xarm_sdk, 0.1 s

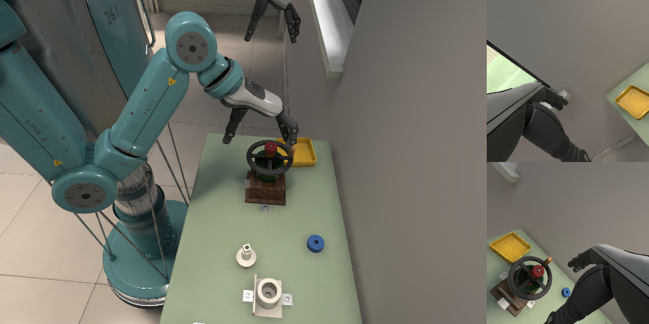R 378 -156 1019, 0 0 -100, 100 0 0, 96, tips 15 -12 123, 21 106 124, 4 106 125. L 422 165 1075, 0 0 -100, -100 0 0, 96, tips 15 12 123, 21 -106 124, 4 -106 125. Base. Camera 340 -551 1387, 2 67 -74, 100 -1 2
right.set_servo_cartesian([378.0, -155.8, 1018.7, 179.9, 0.0, 90.0])
right.set_gripper_position(850)
right.move_thumb(15.0, -12.0, 123.1)
right.move_index(21.2, 105.6, 124.3)
right.move_middle(4.0, 106.3, 125.3)
left.set_servo_cartesian([421.6, 164.9, 1074.9, 180.0, 0.0, -90.0])
left.set_gripper_position(850)
left.move_thumb(15.2, 12.0, 123.1)
left.move_index(21.2, -105.7, 124.2)
left.move_middle(4.1, -106.2, 125.3)
base.move(0.0, 0.0, 0.0)

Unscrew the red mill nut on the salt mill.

right.set_servo_cartesian([378.6, -156.7, 1018.3, 180.0, 0.0, 90.0])
left.set_servo_cartesian([422.0, 164.0, 1074.8, 180.0, 0.0, -90.0])
base.move(1.4, 42.4, -2.9)
